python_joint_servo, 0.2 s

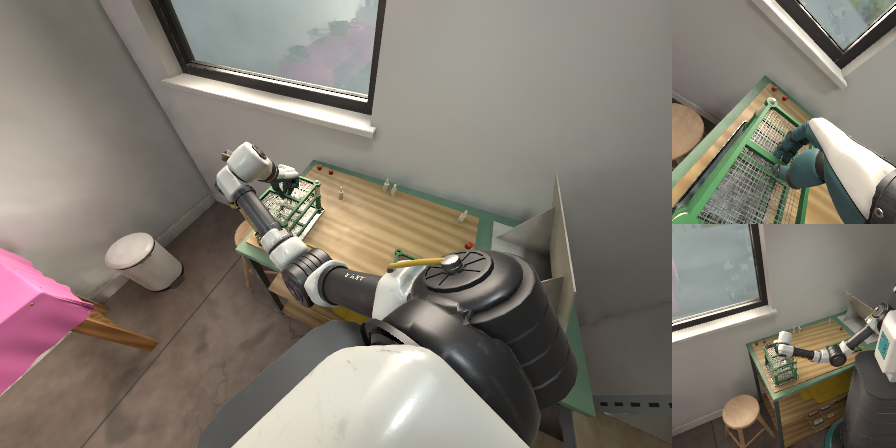R joints 39 -7 72 -40 -96 60, 575 -271 179, -3 0 -100, 39 -92 -1, 6, tips 16 36 125, 24 57 126, 6 57 125, -10 42 57, -22 42 52. Torso joints 409. Base. Head -40 52. Camera 54 -51 705, 47 -40 -79, -64 -77 1
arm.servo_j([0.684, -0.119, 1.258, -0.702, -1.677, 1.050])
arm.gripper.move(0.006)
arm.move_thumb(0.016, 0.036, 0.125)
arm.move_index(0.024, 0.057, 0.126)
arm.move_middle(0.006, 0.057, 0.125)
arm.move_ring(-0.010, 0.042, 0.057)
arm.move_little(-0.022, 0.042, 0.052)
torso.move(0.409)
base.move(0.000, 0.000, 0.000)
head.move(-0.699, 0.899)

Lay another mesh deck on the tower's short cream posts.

arm.servo_j([0.679, -0.118, 1.252, -0.700, -1.667, 1.057])
arm.gripper.move(0.000)
arm.move_thumb(0.017, 0.046, 0.122)
arm.move_index(0.023, 0.051, 0.124)
arm.move_middle(0.006, 0.052, 0.123)
arm.move_little(-0.021, 0.042, 0.052)
